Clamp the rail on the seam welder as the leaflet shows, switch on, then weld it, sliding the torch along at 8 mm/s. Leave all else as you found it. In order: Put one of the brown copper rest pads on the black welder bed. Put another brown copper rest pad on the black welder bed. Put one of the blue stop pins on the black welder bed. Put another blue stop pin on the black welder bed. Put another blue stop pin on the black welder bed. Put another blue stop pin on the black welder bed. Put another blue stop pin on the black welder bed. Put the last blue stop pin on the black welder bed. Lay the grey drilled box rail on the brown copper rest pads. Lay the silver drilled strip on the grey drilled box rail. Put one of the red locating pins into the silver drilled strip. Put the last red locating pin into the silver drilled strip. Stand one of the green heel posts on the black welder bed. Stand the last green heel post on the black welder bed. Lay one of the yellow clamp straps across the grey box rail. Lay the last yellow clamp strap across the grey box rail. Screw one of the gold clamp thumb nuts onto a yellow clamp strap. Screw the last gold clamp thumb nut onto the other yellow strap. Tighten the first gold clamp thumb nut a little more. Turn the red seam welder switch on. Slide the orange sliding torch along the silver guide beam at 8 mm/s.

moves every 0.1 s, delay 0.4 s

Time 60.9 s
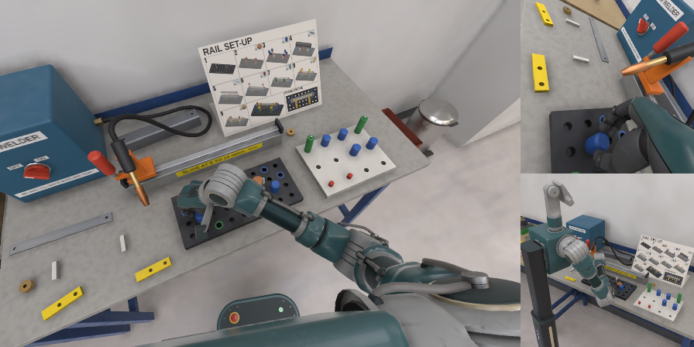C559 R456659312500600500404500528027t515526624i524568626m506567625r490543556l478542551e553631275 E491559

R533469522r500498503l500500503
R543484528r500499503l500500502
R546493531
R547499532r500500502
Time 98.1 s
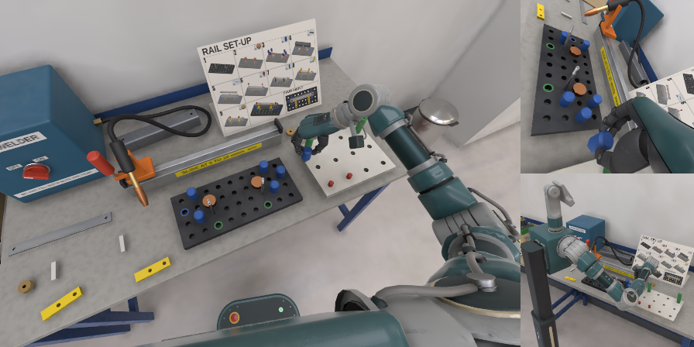C559 R531644352500600500402500519020t515530624i524565625m506565625r490543556l478542551e593607280 E491559

R444500477500489501500
R444499477500489501500
R444500477500489500500
R443499476500489500500
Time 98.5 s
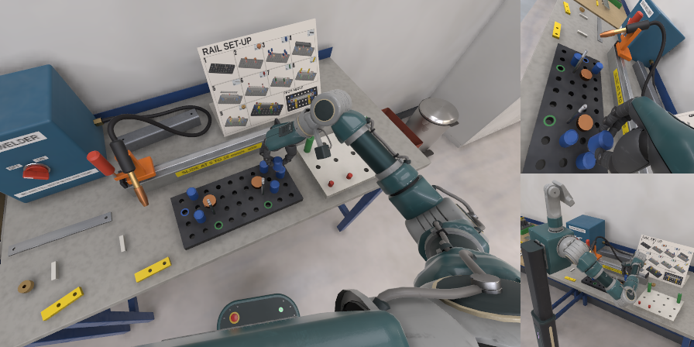C559 R509644343501600500400501505020t515530624i524565625m506565625r490543556l478542551e584612284 E491559

R444500476500489500500
R444499477500489500500
R444499477500489500500
R444499477500489501500
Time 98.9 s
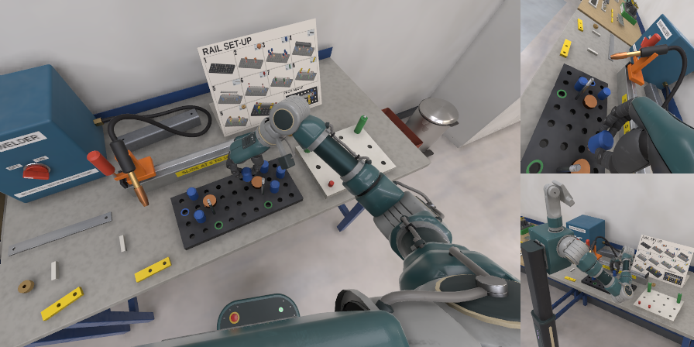C559 R487644335501600500401501490020t515530624i524565625m506565625r490543556l478542551e571616290 E491559

R444500476500490501500
R447503477500490500500
R459515483500492500500
R475529489500495500500
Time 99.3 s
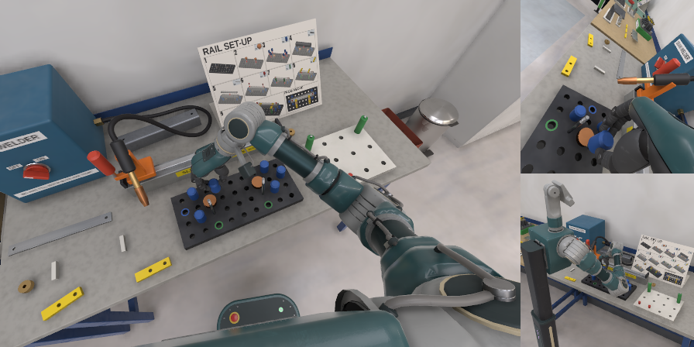C559 R465644326501600500403501474020t515530624i524565625m506565625r490543556l478542551e555618295 E491559

R490533494
R498526497
R500513499t502523492i498485495m500489495
hold
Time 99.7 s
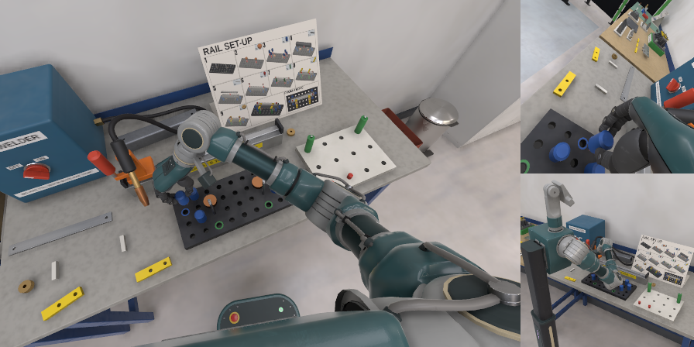C559 R445646317501600500408501461020t515530624i524565625m506565625r490543556l478542551e538618297 E491559

R499499499
hold
hold
hold
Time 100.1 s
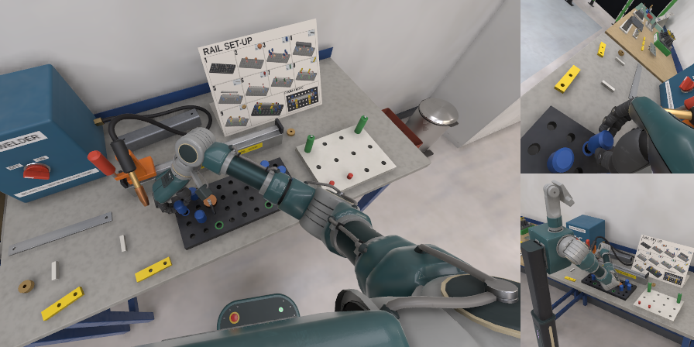C559 R443657316501600500408501460020t515530624i524565625m506565625r490543556l478542551e536620294 E491559

R500500499
R501500499
hold
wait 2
R499500499
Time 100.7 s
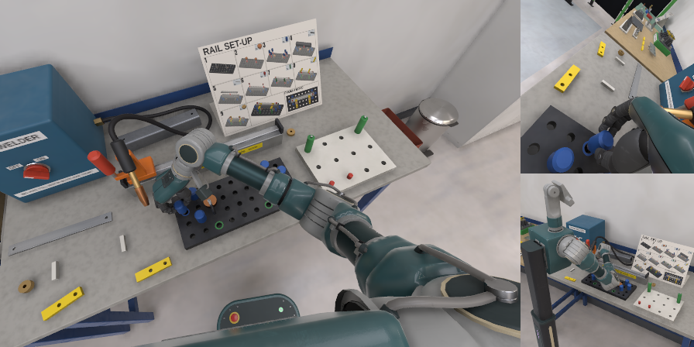C559 R443657316501600500408501460020t515529624i524565625m506565625r490543556l478542551e536620294 E491559

R500502500
R501504500
R501505499
R500505499
R500505499
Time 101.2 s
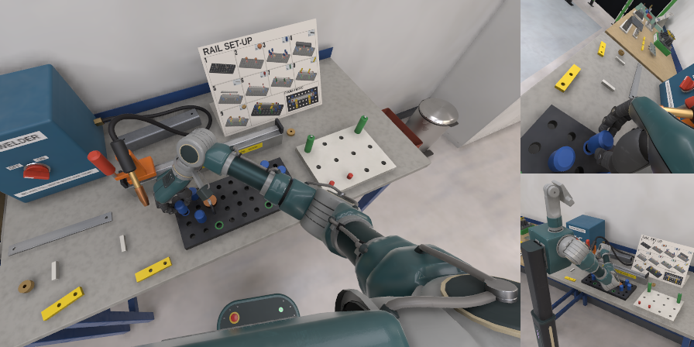C559 R443657316501600500408501460020t515529624i524565625m506565625r490543556l478542551e536620294 E491559

R500506499
R500506499
R500505499
R500505499
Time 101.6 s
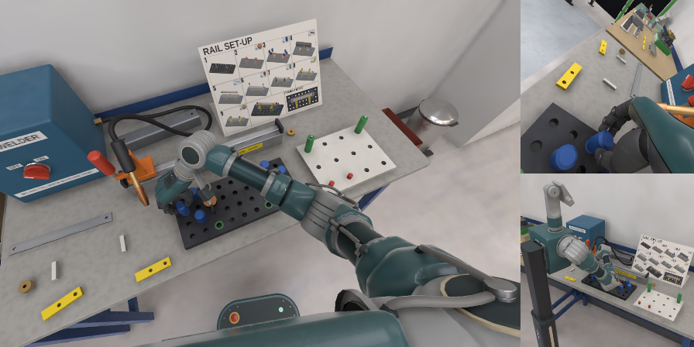C559 R443659317501600500408500460020t515529624i524565625m506565624r490543556l478542551e537621293 E491559

R500505499
hold
R500501499
hold
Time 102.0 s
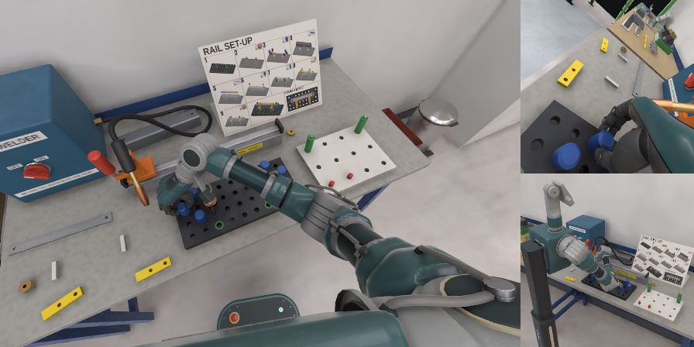C559 R443662317500600500408500460020t515529624i524565625m506565624r490543556l478542551e537621293 E491559

hold
Rt501512497i499492498m500495498
Rt501500500i500499500m500499500
R500500499t500499500i500501500m500501500
R500498499t500499500i500502500m500502500
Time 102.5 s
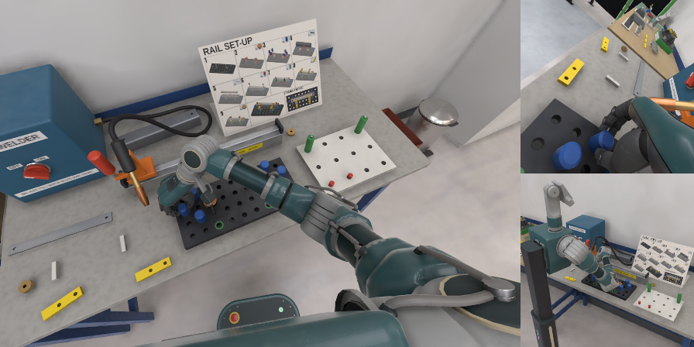C559 R443663317500600500408500460021t515529624i524564625m506565624r490543556l478542551e537621292 E491559

R500492499t500499500i500502500m500502500
R499484499t500498500i500503500m500502500
R499471499t500492500i499508500m500508500r500498504l500498502
R499460500t500491500i499508500m500509500r500499503l501498503e497492508
R501452505500503500500m500505500r500498507l501498506
R504451512500507500500t500497500r500500504
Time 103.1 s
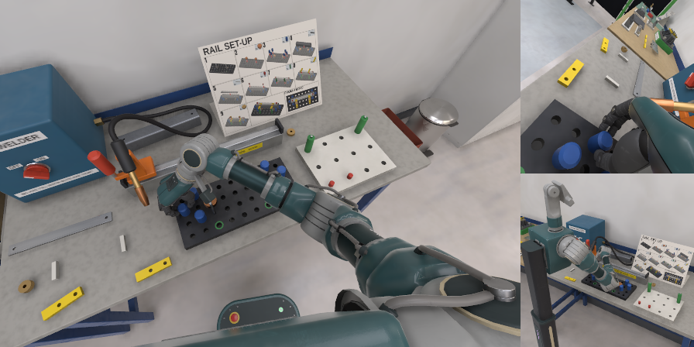C559 R444661317501600500408501460026t515527624i525567626m506568625r490543556l478542551e537621293 E491559

R509463522500512500500r500500504l500499503
R512478530500517500500r500500502l500500502
R514491534500520500500m500500501r500500502
R514497535500520500500
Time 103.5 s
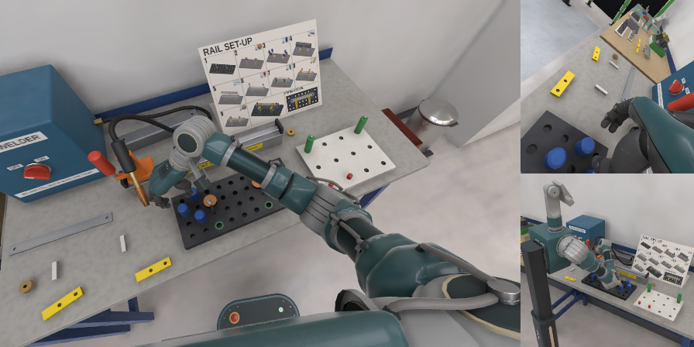C559 R444646318500600500407500462043t515518624i524575626m506576625r490541562l479539556e536619296 E491559

R514500535501519500500r500499501l500500501
R514500535501520500500r500499501
R514499535501520500500
R514499535500520500500
